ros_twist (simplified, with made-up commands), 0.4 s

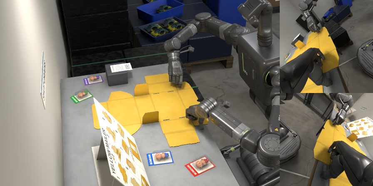R 392 -230 -1, 1 8 -100, 9 99 8, 30, tips 15 16 107, 16 78 108, 6 44 74, -10 40 66, -21 39 60. L 393 100 -1, 1 -8 -100, -8 99 -8, 30, tips 16 -16 107, 16 -78 108, 6 -44 74, -10 -40 66, -21 -39 60. Base. Camera 842 1309 1085, -12 -81 -58, -98 18 -5

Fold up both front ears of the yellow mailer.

right_twist: {linear: {x: -0.009, y: 0.020, z: 0.000}, angular: {x: 0.00, y: 0.00, z: 0.00}}
right_gripper: {position: 0.031}
right_thumb: {thumb_x: 0.000, thumb_y: 0.000, thumb_z: 0.000}
right_index: {index_x: 0.000, index_y: 0.000, index_z: 0.000}
right_middle: {middle_x: 0.000, middle_y: 0.000, middle_z: 0.000}
right_ring: {ring_x: 0.000, ring_y: 0.000, ring_z: 0.000}
right_little: {little_x: 0.000, little_y: 0.000, little_z: 0.000}
left_twist: {linear: {x: -0.007, y: -0.012, z: 0.000}, angular: {x: 0.00, y: 0.00, z: 0.00}}
left_gripper: {position: 0.030}
left_thumb: {thumb_x: 0.000, thumb_y: 0.000, thumb_z: 0.000}
left_index: {index_x: 0.000, index_y: 0.000, index_z: 0.000}
left_middle: {middle_x: 0.000, middle_y: 0.000, middle_z: 0.000}
left_ring: {ring_x: 0.000, ring_y: 0.000, ring_z: 0.000}
left_little: {little_x: 0.000, little_y: 0.000, little_z: 0.000}
cmd_vel: {linear: {x: 0.000, y: 0.000}, angular: {z: 0.000}}
